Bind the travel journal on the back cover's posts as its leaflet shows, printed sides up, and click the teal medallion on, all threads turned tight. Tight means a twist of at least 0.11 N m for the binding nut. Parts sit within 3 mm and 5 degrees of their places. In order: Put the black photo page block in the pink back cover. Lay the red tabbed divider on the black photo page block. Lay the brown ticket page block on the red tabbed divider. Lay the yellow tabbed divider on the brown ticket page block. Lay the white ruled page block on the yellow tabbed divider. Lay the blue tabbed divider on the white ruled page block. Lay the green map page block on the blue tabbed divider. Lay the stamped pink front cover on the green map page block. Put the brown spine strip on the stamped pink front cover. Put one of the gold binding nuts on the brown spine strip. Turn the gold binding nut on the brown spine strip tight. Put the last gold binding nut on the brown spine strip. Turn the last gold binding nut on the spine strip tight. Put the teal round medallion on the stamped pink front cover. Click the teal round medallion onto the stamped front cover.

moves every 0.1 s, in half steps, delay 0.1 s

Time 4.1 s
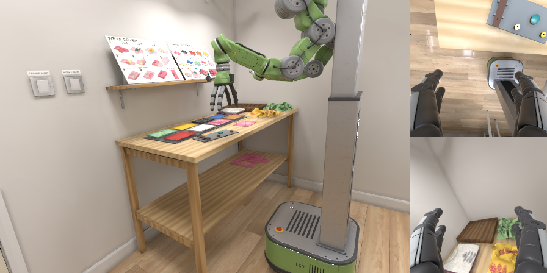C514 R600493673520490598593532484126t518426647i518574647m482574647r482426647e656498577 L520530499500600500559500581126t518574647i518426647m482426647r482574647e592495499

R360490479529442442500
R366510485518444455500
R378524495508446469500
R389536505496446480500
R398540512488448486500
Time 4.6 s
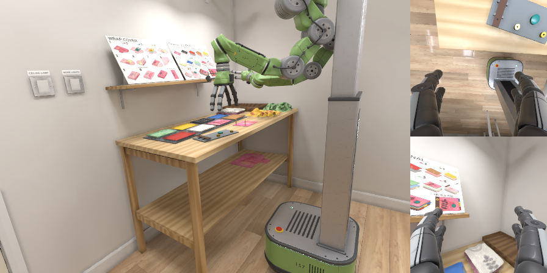C514 R562494670464475590593490535126t518426647i518574647m482574647r482426647e654500578 L520530499500600500559500581126t518574647i518426647m482426647r482574647e592495499

R408540513482450490500
R417542512478452491500
R425546506473454492500
R435544500471454491500
R446542498471456491500
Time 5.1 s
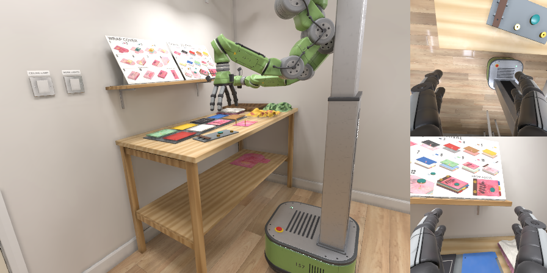C514 R538506672428495569569492572126t518426647i518574647m482574647r482426647e646500583 L520530499500600500559500581126t518574647i518426647m482426647r482574647e592495499

R456540494471458491500e474498530
R465540491470460488500e475498532
R478540489469462486500e477496533
R487534488471464487500e479492533
R496532486473466485500e480492536
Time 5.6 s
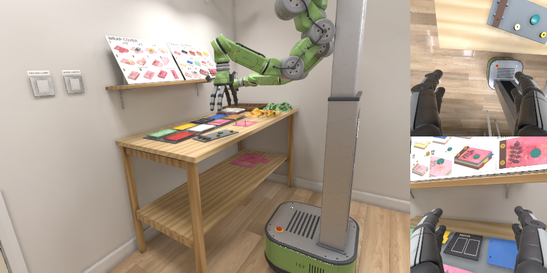C514 R527518668409517537539509592126t518426647i518574647m482574647r482426647e639500591 L520530499500600500559500581126t518574647i518426647m482426647r482574647e592495499

R505526485476466484500e482490536
R511522485478468483500e484490537
R517516486483470482500e484490537
R518510489491470482500e485490535
R520504490497470482500e485484535
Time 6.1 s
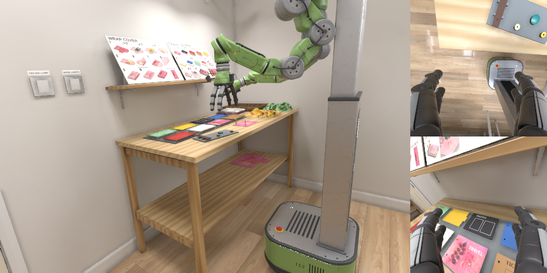C514 R528525664407535505514523596126t518426647i518574647m482574647r482426647e635498599 L520530499500600500559500581126t518574647i518426647m482426647r482574647e592495499

R522496490503470482500e485480535
R521492492510468482500e485480533
R521490494516468484500
R520488496517470486500
R520486498516474488500
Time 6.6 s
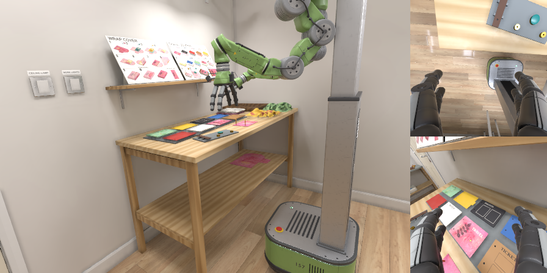C514 R534525661415550483489515598126t518426647i518574647m482574647r482426647e632494607 L520530499500600500559500581126t518574647i518426647m482426647r482574647e592495499

R519488500516476488500
R518488502516478490500
R516488501515480492500
R513490500512484495500
R511494499508488496500
